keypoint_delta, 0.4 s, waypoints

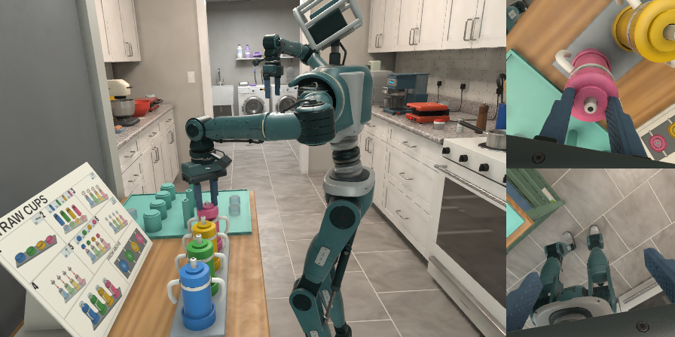R 79 151 1527, 0 100 0, 39 0 92, 110. L -140 376 888, 0 100 0, -82 0 -57, 34. Base. Camera 522, -1 30 95, 100 3 0

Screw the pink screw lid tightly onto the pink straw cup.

R500500500 L500511500506500523494500476
